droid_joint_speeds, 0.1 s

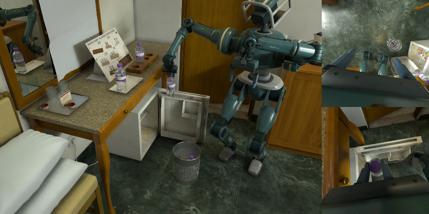R joints 32 104 -71 105 -98 82 -16, 149 -592 719, -51 -21 -83, -39 92 0, 30. L joints 115 23 -95 84 112 -97 62, 474 80 992, 0 0 -100, 0 -100 0, 110. Torso joints 258. Base. Camera 1659 496 1580, -67 -53 -53, -62 79 0

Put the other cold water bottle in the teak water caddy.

[0.25, 0.67, 0.28, 0.48, 0.08, 0.24, -0.65, 0.86, 0.00, 0.00, 0.00, 0.00, 0.00, 0.00, 0.00, 0.00, -0.001, 0.000, 0.000, 0.00]
